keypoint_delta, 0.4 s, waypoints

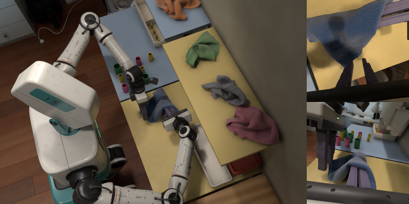R -65 1445 745, -38 47 80, 90 0 43, 4. L -171 1471 708, 6 94 -33, 34 -34 -88, 30. Base. Camera 1515, -8 88 47, 100 9 0

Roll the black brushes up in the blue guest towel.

R500499500504500502495500498 L491452509525502503496508533 B500500500
